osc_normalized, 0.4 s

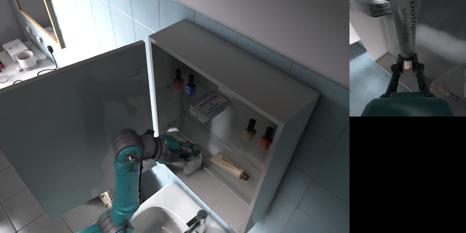R 1020 -161 1442, 80 -31 -52, 58 15 80, 18. Camera 607 -542 2203, 45 51 -73, 74 -67 -1

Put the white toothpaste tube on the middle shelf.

[0.274, 0.001, -0.067, 0.093, 0.233, 0.004, 0.74]
